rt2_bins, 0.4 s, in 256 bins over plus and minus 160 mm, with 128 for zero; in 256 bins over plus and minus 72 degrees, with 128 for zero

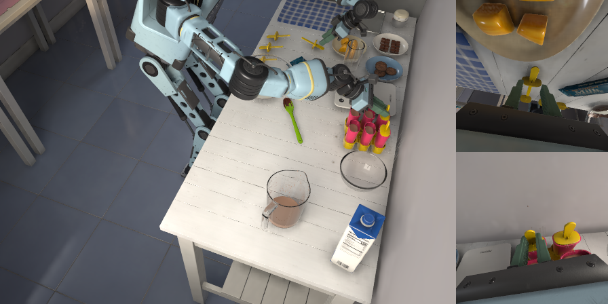R 765 -181 112, 86 10 -50, 13 -99 2, 16. L 486 211 50, -60 1 -80, -1 -100 0, 35. Base. Camera 614 -1196 1057, -23 56 -79, 93 36 -1

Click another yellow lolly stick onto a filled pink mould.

0 128 128 128 128 128 128 255 117 128 103 128 128 128 173 128 128 128
